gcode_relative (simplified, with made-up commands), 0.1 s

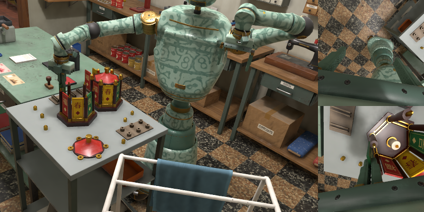R 482 -510 163, 0 0 -100, -5 100 0, 4. L 353 239 409, 0 0 -100, 0 -100 0, 110. Base. Camera 1612 238 852, -85 -20 -50, -30 95 13

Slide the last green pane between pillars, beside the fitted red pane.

T1 G91 G1 X0.4 Y2.2 Z-0.5 A-0.3 B0.4 C-0.1 S0.0
